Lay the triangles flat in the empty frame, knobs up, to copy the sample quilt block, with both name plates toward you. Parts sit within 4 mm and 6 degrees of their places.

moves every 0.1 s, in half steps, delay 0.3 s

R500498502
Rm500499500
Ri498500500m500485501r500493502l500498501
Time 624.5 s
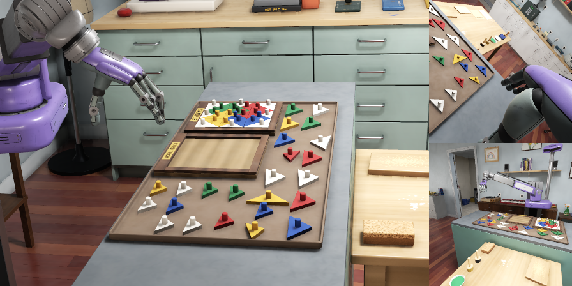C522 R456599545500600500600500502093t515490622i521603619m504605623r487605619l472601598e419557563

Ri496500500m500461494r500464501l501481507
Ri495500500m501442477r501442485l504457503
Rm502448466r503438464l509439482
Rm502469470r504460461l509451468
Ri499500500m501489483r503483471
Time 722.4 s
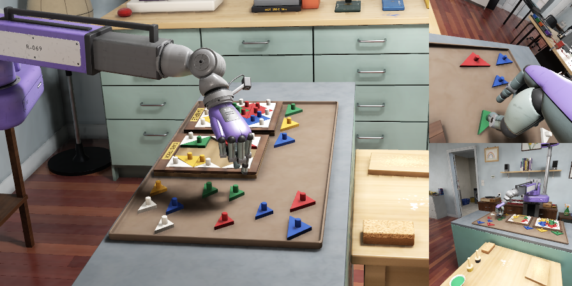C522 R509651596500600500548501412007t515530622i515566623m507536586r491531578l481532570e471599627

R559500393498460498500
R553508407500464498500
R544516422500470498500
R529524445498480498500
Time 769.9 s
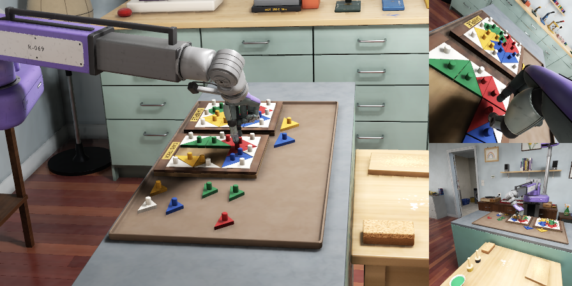C522 R507652655500600500532500595006t515529622i515567623m506534582r491531575l482531565e479599638

R585500556500564498500l500501504
R577506552500560498500m500501502
R564514542498550498500l500500502
R545522531498536498500
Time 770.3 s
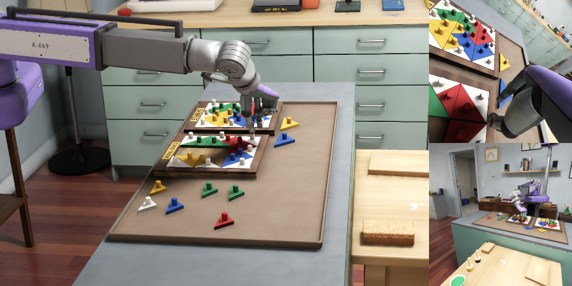C522 R522651665499600500565500576007t515529622i515566623m507535586r491531578l482532568e484599651

R528526521500524498500
R511518509
R502506502
hold
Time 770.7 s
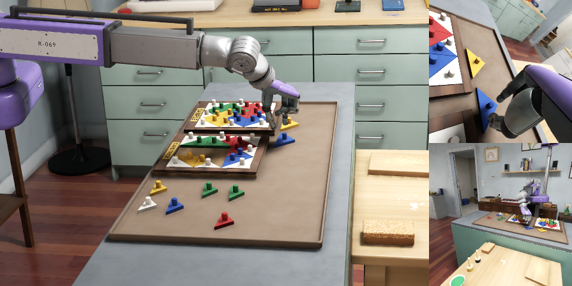C522 R534655673499600500586501552007t515529622i515566623m507536587r491531579l482532570e488603661

hold
hold
hold
R498498498
hold
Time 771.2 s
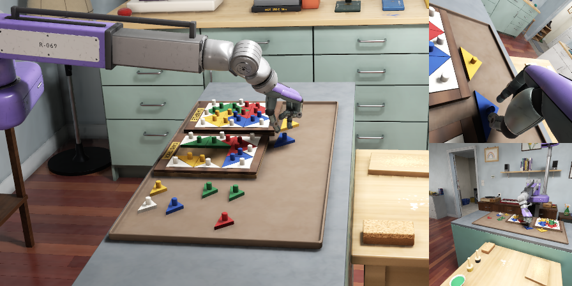C522 R535656674500600500587500549007t515529622i515566623m507536587r491531579l482532570e488604662

R498498498
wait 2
R498510500t500502500i500498500
R498522500t500505500i501495499
R498522500t500505500i501495499
R498514500t500505500i500497500
Rt500504500i499502501
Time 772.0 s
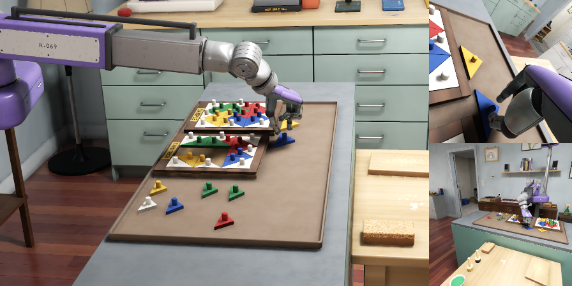C522 R535659674500600500587500549004t515531622i515564622m507536587r491531579l482532570e488606662

Rt500504500
Rt500504500i500499500
Rt500505500i501496499
R498500500t500505500i501495499
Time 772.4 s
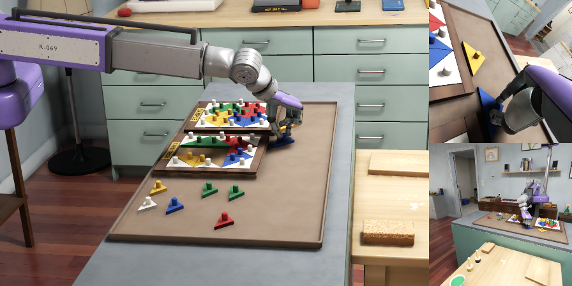C522 R535661674500600500587500549000t515536622i516563622m507536587r491531579l482532570e488608662

Rt500503499i500498500m500500499
Rt501508496i501494499m500499496r500499497l501500498
R498500498i501493499m500498496r500499496l501499496
Rt501508496i501492498m500498496r500499496
Rt501508497m500498496r500499496l501499496
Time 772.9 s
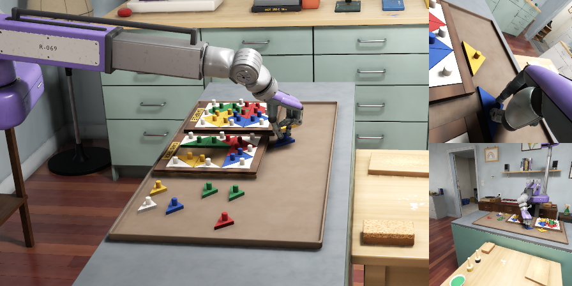C522 R535661674500600500587500549000t515538623i516562622m506537587r491531579l482532570e488608662

R498496500m500498496r500499496l501499496
R498486500m500498496r500499496
R498474500m500499496r500499496l501500496
R492460495500498498500m500499496r500499496
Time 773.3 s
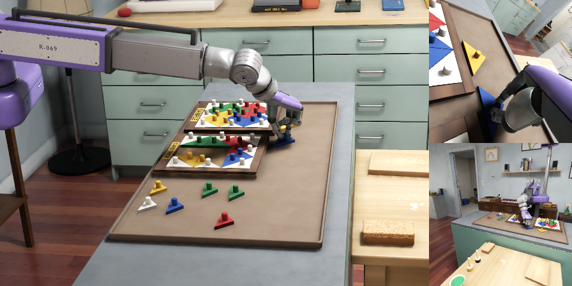C522 R535661674500600500587500549000t515538622i516561622m506534582r492530574l483531564e488608662

R485448489500494498500m500499496r500499496
R466450475500482500500m500499496r500500496l500500498
R443462462500470500500m500499496
R417478442500456500500
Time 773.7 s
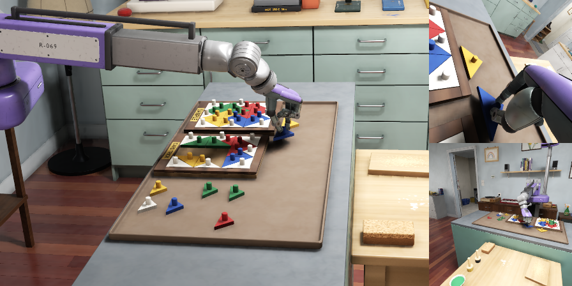C522 R534654673501600500586499551000t515539622i516561622m506533578r492529569l484531560e487601660

R398492428500446500500m500500497r500500497
R389498419500442502500
R389500421500442502500
R398500428500446502500
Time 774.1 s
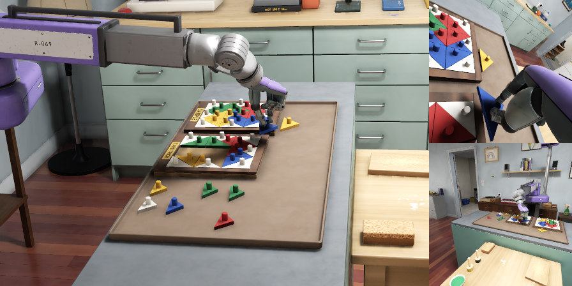C522 R518649661501600500567499574000t515539622i516561622m507532574r492529567l483531559e478597646

R417502442500456502500
R438506456500466502500
R457512470500476502500
R475526484500486504500
